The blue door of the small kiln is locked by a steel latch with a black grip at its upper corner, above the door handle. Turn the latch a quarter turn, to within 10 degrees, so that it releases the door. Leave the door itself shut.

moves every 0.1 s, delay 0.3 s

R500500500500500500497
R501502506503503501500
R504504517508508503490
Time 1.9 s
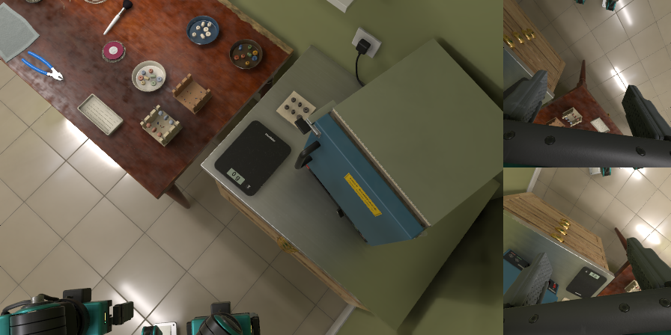C576 R485703222500600500400500493094e538668175 L429691228500600500400500493094e361661213

R507507529514514507500
R509510541519520509493
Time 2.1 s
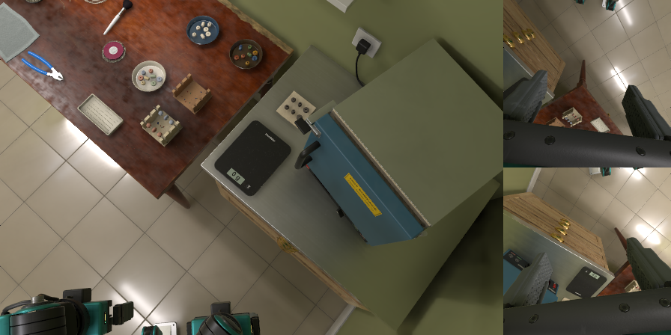C576 R485703222500600500400500493094e538668175 L429691228500600500400500493094e361660213

R511511547522523510500
R511510548523524510494
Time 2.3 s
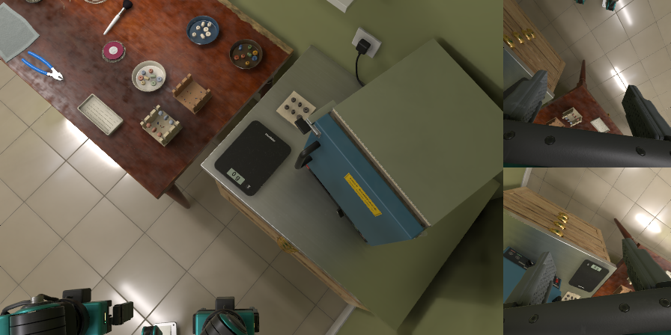C576 R486704227497600509400497501084e539669175 L429691228500600500400500493094e361660213

R512509548524524510500
R513509548524524510493
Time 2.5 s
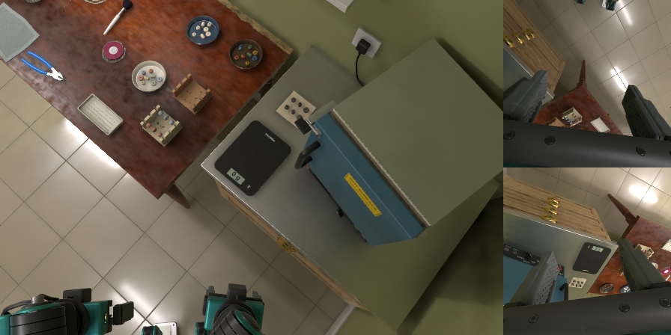C576 R488707236493597525402488517076e543673174 L429691228500600500400500493094e361661213

R514509548524524510500
R515509548524524510493
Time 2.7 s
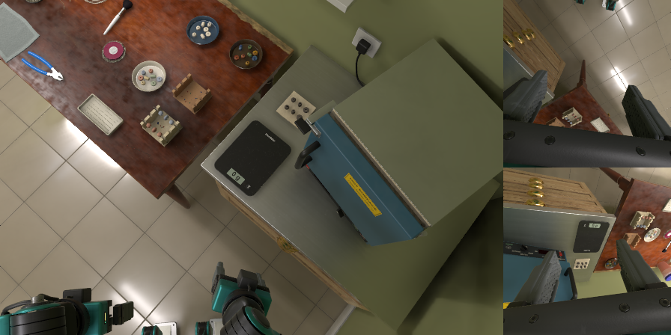C576 R490709244492592538406480528070e545677173 L429691228500600500400500493094e361661213

R515508547524524510500
R516508545524524510494
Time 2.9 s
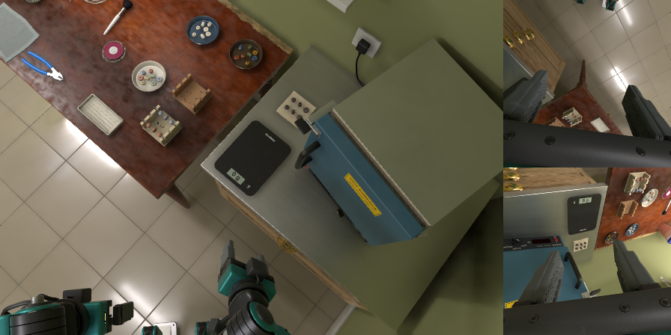C576 R494711258495580559417464542063e547680173 L429691228500600500400500493094e361661213

R516508544523524511500
R516508544523524511493e491496540
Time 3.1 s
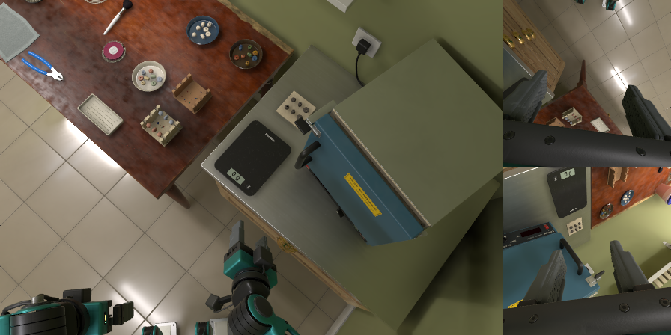C576 R498713268501568573429450548056e548681174 L429691228500600500400500493094e361661213

R517507544524524510500
R517507544524524510497
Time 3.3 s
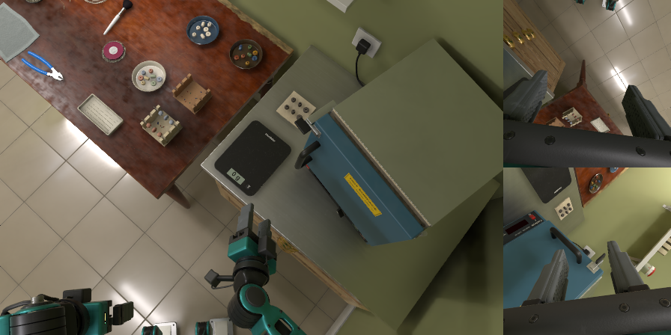C576 R501715278511555583442436550050e546678178 L429691228500600500400500493094e361660213

R517507543524524510500
R517508541524524510500
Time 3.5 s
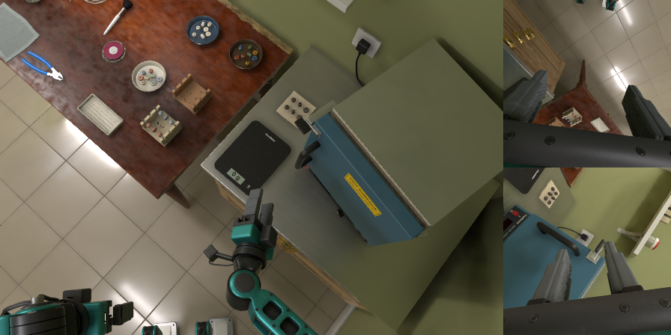C576 R505717288523542588457424548043e544677186 L429691228500600500400500493094e361661213

R517509541525524510500
R517509540524524510500
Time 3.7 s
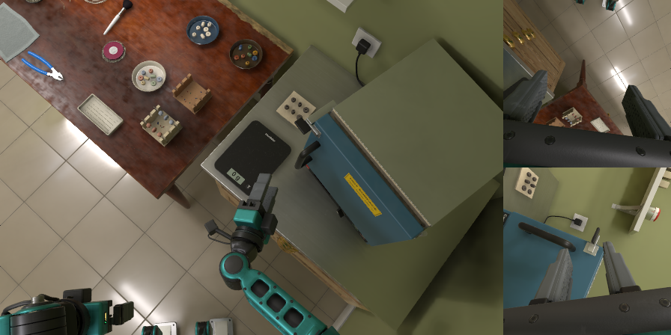C576 R509718297536528589471413540039e540677198 L429691228500600500400500493094e361661213

R514509534521520509500
R510507525516515507500
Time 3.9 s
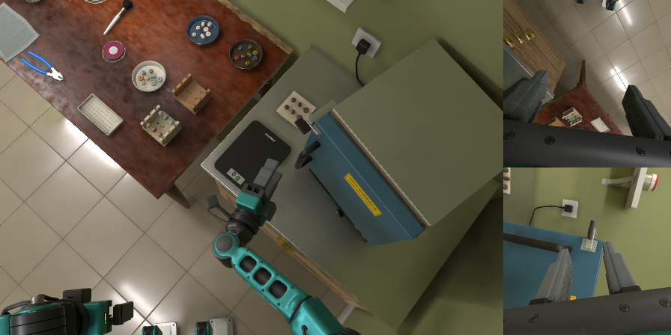C576 R513720306551516585484405527039e534678210 L429691228500600500400500493094e361661213

R505504514510510504500
R501501505
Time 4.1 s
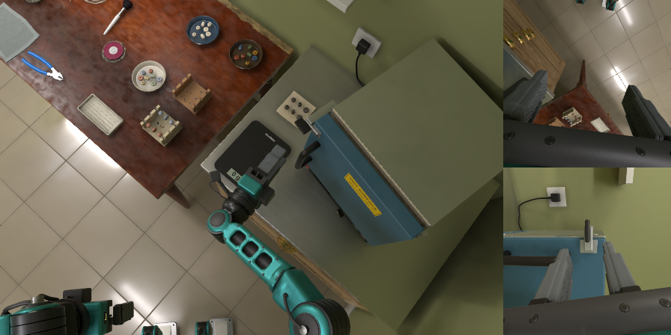C576 R517722315564506577494401512039e526682223 L429691228500600500400500493094e361661213

hold
hold
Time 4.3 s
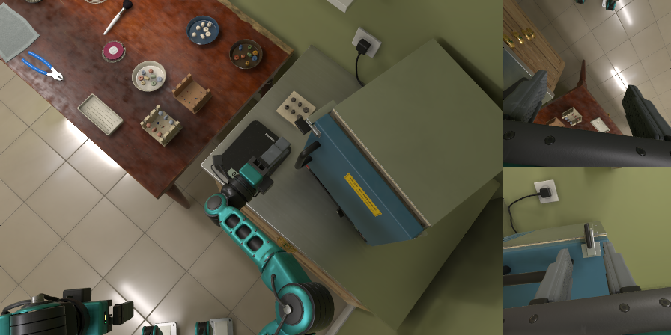C576 R519724319571501570500400502039e521686230 L429691228500600500400500493094e361661213

R502500502500500500492
R509499509
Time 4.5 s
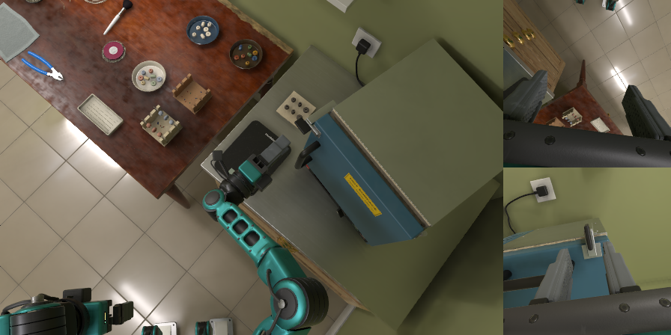C576 R519724320572500569500400500039e519687232 L429691228500600500400500493094e361661213

R517499516500501500489
R520499519
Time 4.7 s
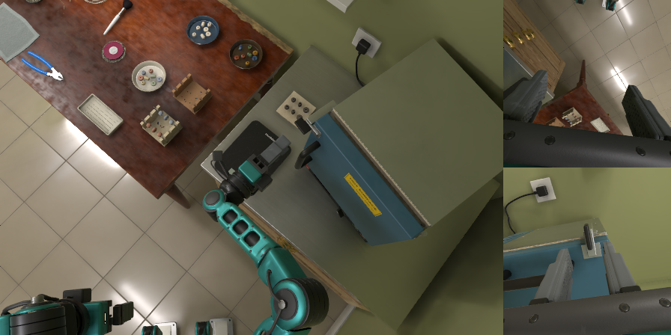C576 R519724320572500569500400500039e519687232 L429691228500600500400500493094e361661213

R519500518500500500496
R515500514
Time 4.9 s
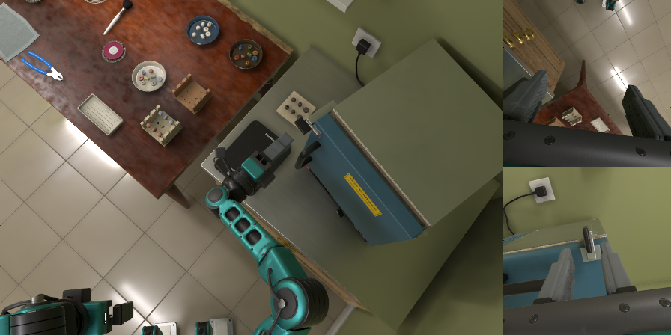C576 R520723322572500569500400500035e519688232 L429691228500600500400500493094e361661213

R510500510
R505500506
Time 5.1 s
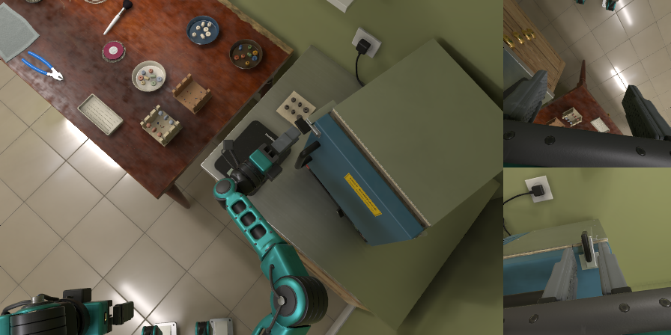C576 R526723327573500568500400500025e519689233 L429691228500600500400500493094e361661213

R503500503500500500475
hold
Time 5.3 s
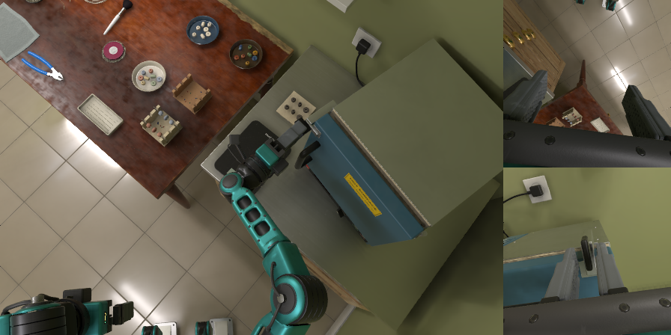C576 R529723330573500568500400500024e519690233 L429691228500600500400500493094e361661213

hold
hold
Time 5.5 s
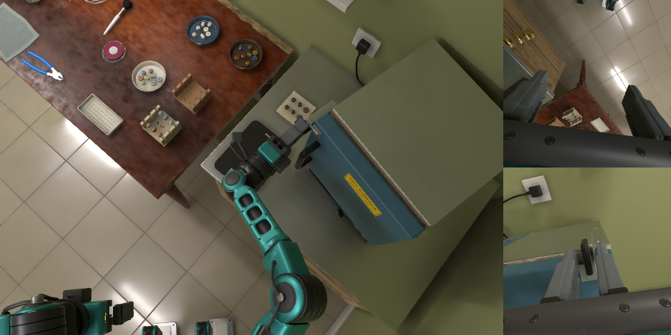C576 R530723331573500568500400500020e519691234 L429691228500600500400500493094e361661213

R500500500499500499500
R500500500490500493500e500498499
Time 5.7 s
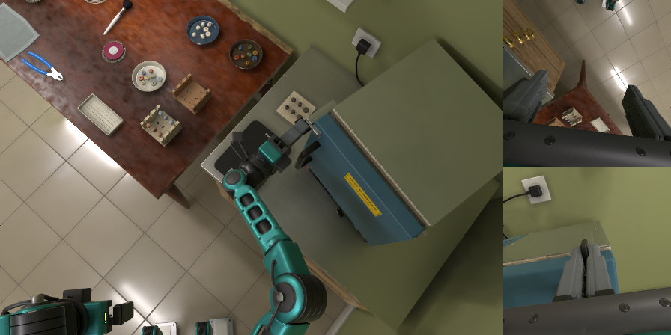C576 R530723331573500568500400500008e519691234 L429691228500600500400500493094e361661213

R500500500480500486500
R500500500469500478500e497494499
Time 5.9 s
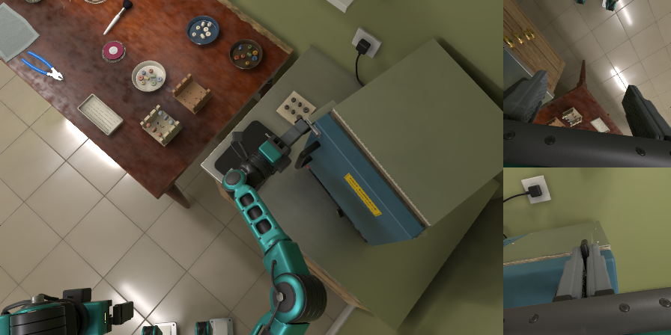C576 R530723331573500568500400500008e519691234 L429691228500600500400500493094e361661213

R500501500461500473500e499497499
R500501500458500471500e499500501
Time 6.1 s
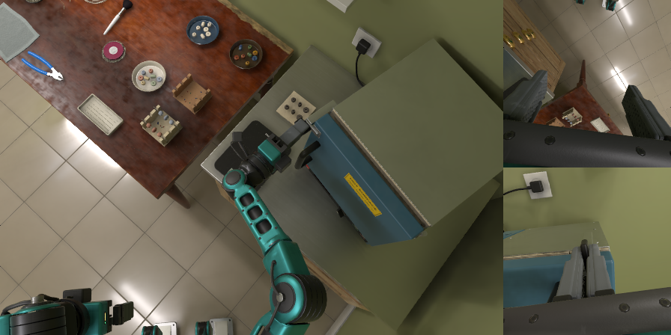C576 R530723331573501568492401510008e519690234 L429691228500600500400500493094e361661213

R500501500458500470500e499504502
R500501500459500471500e499508504
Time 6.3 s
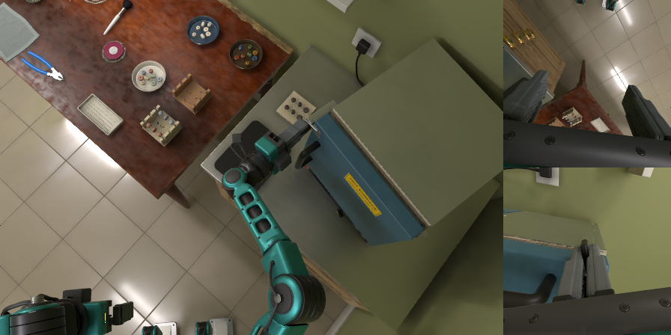C576 R530723331574505567475410535008e518689234 L429691228500600500400500493094e361661213

R500501499461500473500e499509505
R500501499467500477500e498508505
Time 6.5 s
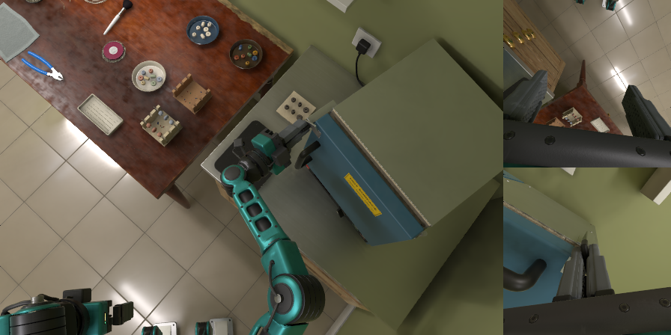C576 R530723331576510565457432560008e518689234 L429691228500600500400500493094e361660213

R500501499475500483500e499508504
R500501499486500491500
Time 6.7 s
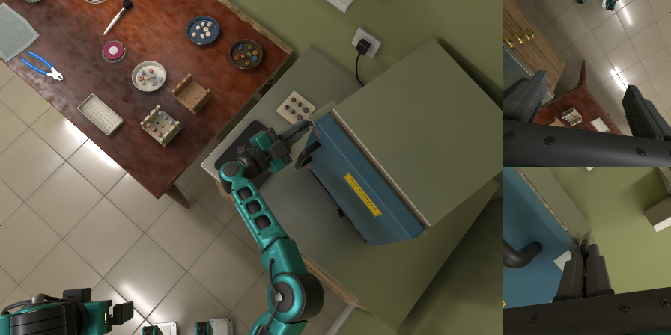C576 R530723331577512562448456573008e517691235 L429691228500600500400500493094e361661213

hold
hold
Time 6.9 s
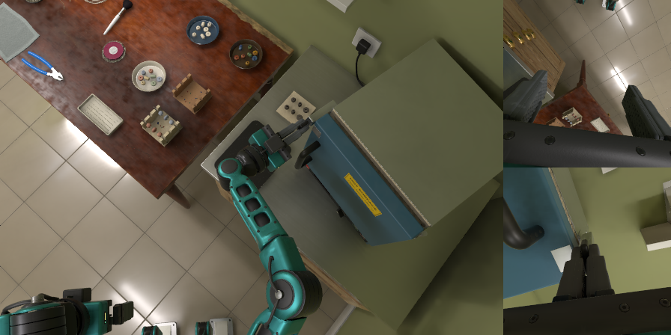C576 R530723331580513559442490581008e517692236 L429691228500600500400500493094e361660213

R500501499499500500515
hold
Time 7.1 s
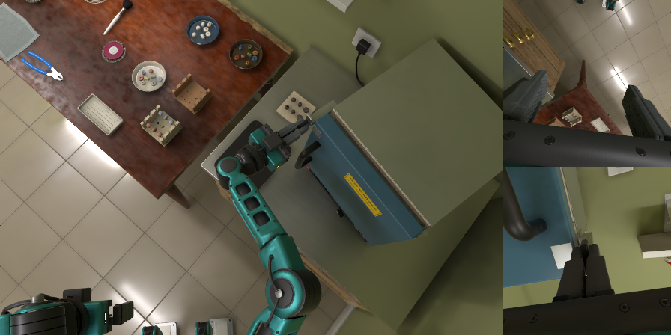C576 R530723331581513558442499581008e517694236 L429691228500600500400500493094e361661213

hold
hold
R499499500500500500511
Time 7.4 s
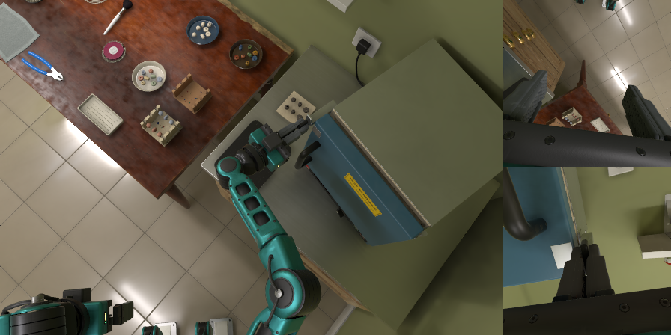C576 R530723331581513558442500581008e517694236 L429691228500600500400500493094e361661213

R495498497
R488497492500500500514
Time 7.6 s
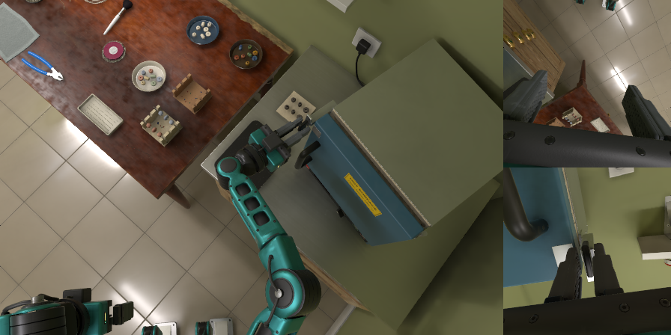C576 R530724331581514557442500581023e517694236 L429691228500600500400500493094e361661213

R479496485e501496498
R473495480500500500512e501497498
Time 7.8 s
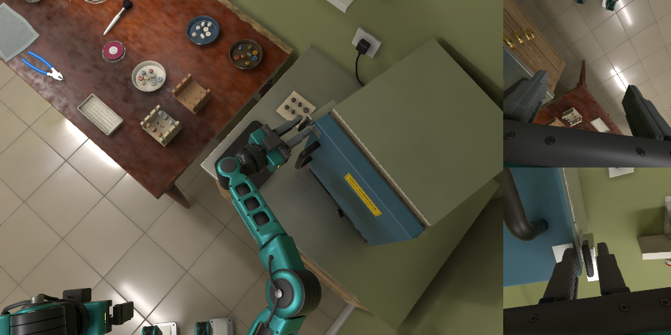C576 R530724331581514557442500582031e517693236 L429691228500600500400500493094e361661213

R472495479e500498499
R473495481500501500504e499499500
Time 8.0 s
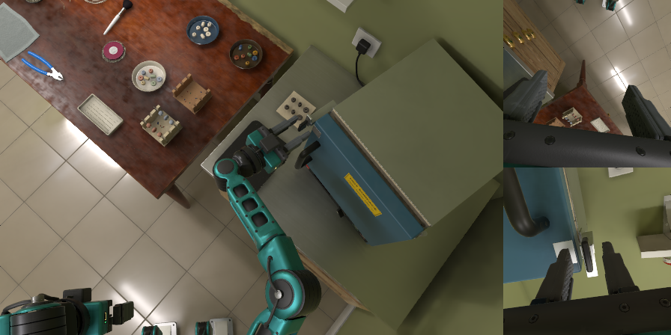C576 R529723330581514557442500581038e517692236 L429691228500600500400500493094e361661213

R480497486e498500501
R487498491e499501501
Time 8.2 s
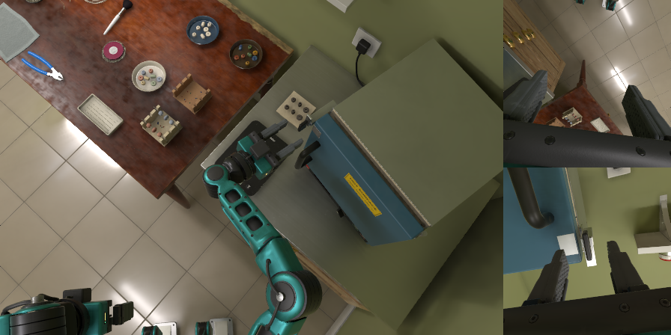C576 R522722325581514557442500581054e517692235 L429691228500600500400500493094e361661213

R494499496
hold
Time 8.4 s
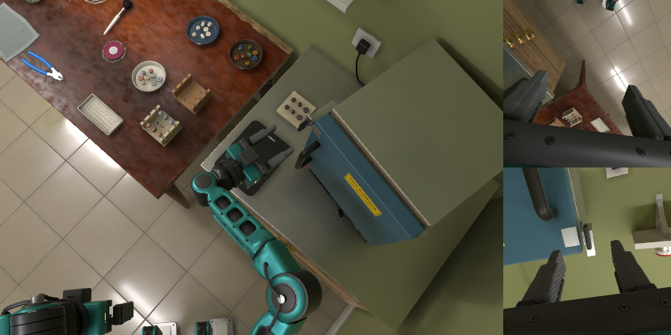C576 R516721320581514557442500582058e517691235 L429691228500600500400500493094e361661213

hold
hold
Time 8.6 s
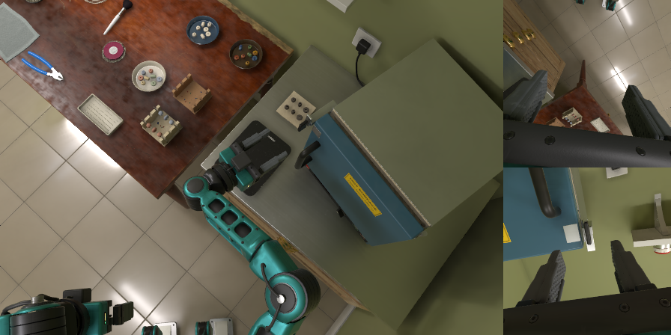C576 R512720318581514557442500582058e517692236 L429691228500600500400500493094e361661213

hold
hold
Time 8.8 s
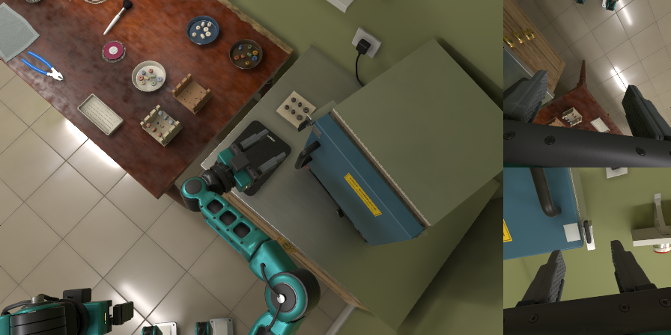C576 R512720318581514557443500582058e516692236 L429691228500600500400500493094e361660213

hold
hold
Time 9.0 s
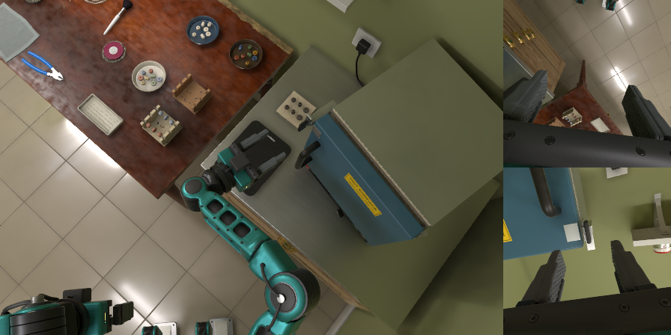C576 R512720318581514557443500582058e516692236 L429691228500600500400500493094e361660213

hold
hold
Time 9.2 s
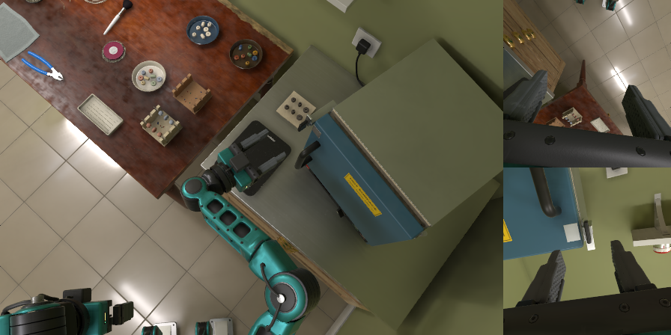C576 R512720318581514557443500582058e516692236 L429691228500600500400500493094e361660213

hold
hold
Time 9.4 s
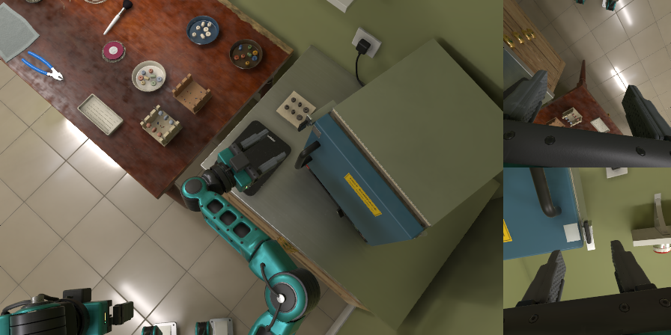C576 R512720318581514557443500582058e516692236 L429691228500600500400500493094e361660213

done
